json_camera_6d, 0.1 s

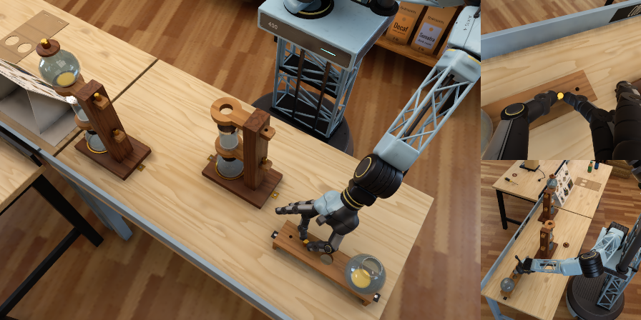R 188 218 1055, -47 65 60, -52 -75 41, 9, tips 0 -18 176, 30 107 171, 0 14 178, -30 108 170. Camera 1116, -2 -52 -86
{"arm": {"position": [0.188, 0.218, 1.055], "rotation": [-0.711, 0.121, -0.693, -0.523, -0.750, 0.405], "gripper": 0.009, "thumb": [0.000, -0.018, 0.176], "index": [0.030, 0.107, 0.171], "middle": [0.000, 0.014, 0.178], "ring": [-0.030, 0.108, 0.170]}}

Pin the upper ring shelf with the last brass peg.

{"arm": {"position": [0.187, 0.203, 1.034], "rotation": [-0.711, 0.121, -0.693, -0.523, -0.750, 0.405], "gripper": 0.000, "thumb": [0.000, -0.011, 0.173], "index": [0.030, 0.106, 0.171], "middle": [0.000, 0.002, 0.173], "ring": [-0.030, 0.104, 0.172]}}
